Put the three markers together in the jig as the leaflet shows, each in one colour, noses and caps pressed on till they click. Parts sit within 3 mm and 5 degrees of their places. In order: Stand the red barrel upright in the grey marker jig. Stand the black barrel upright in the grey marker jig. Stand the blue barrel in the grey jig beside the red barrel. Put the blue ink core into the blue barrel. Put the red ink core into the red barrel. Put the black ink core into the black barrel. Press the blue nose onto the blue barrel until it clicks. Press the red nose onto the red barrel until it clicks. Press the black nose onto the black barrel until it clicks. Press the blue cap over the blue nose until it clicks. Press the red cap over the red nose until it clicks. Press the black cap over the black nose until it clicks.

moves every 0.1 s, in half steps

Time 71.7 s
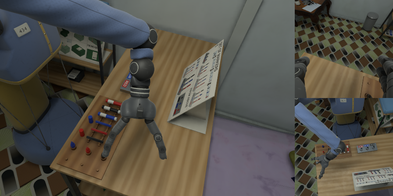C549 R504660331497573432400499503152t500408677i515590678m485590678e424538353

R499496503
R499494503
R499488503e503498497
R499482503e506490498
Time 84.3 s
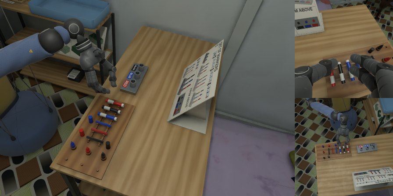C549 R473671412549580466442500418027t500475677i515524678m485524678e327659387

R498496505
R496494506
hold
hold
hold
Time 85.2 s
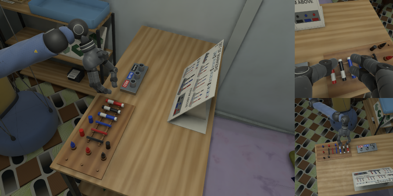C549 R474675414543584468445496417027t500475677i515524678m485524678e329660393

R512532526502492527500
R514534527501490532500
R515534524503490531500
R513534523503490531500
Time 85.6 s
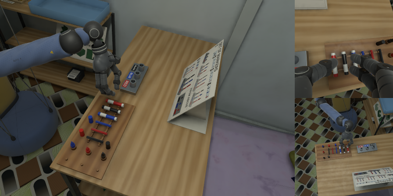C549 R477683419525593472453487413027t500475677i515524678m485524678e338662411

R510534522506490532500
R512532521506488532500
R513536523508488531500
R513540523507488529500
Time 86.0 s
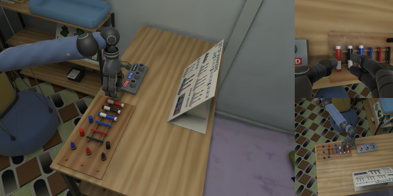C549 R479692424505598479464482408027t500475677i515524678m485524678e349658425

R510538520507490525500
R506536517504492518500
R504526509504496509500
R499520503
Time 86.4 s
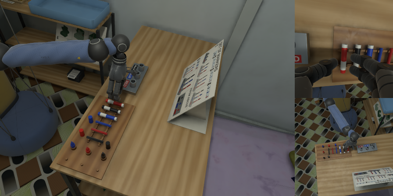C549 R481699426494598482471481406027t500475677i515524678m485524678e356655431

hold
R498500501
hold
hold
R499522496497500499500
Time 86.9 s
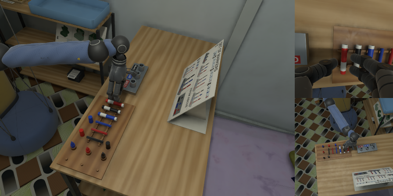C549 R481700426494598482471481406027t500475677i515524678m485524678e356655430

R497546493
R497548493
R498532494t500504500i500497500m500497500
R497518497t500505500i500496500m500496500
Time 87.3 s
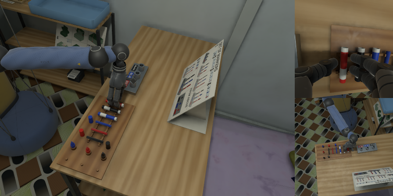C549 R480709424494598481471480406026t500475677i515524678m485523678e355655428

R496512501t500505500
R497506503t500505500i500496500m500496500
R498502501t500505500i500496500m500496500
R498500501t500505500i500501500m500496500
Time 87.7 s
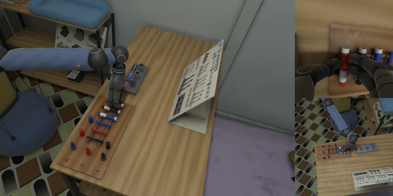C549 R480711424495598481471481406015t500481677i515519678m485519678e354656428

Rt500500499m500499500
Rt500504498i500497499m500498499
Rt500505498i500494499m500496499
R499498503t500506498m500496498
